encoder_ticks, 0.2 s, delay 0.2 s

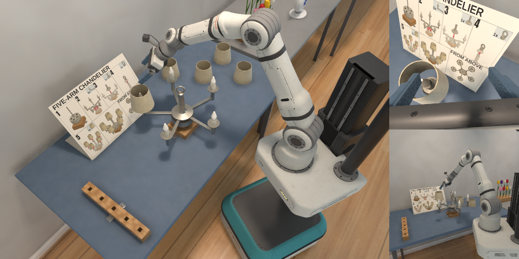R joints 61 29 94 51 30 106, 464 -559 295, 61 -30 -73, -44 -90 1, 110. Torso joints 464. Base. Camera 676 426 1157, -25 -56 -79, -90 43 -2
2746,2378,3112,2624,2391,3252,110,464,0,0,2048

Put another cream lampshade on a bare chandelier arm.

2832,2446,3061,2649,2403,3207,110,464,0,0,2048
